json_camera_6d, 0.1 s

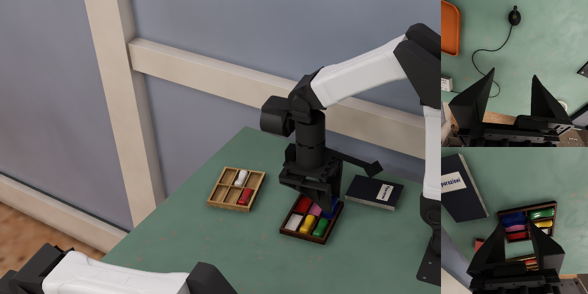R 225 107 1436, 9 81 58, -43 56 -71, 48. L -150 367 1021, 13 81 58, -43 57 -70, 75. Camera 1002, -9 -80 -60
{"right": {"position": [0.225, 0.107, 1.436], "rotation": [0.899, 0.186, -0.397, -0.429, 0.559, -0.709], "gripper": 0.048}, "left": {"position": [-0.150, 0.367, 1.021], "rotation": [0.893, 0.154, -0.423, -0.430, 0.572, -0.699], "gripper": 0.075}}

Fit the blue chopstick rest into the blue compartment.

{"right": {"position": [0.226, 0.112, 1.443], "rotation": [0.896, 0.200, -0.397, -0.437, 0.565, -0.700], "gripper": 0.044}, "left": {"position": [-0.149, 0.367, 1.021], "rotation": [0.893, 0.154, -0.424, -0.430, 0.572, -0.699], "gripper": 0.075}}
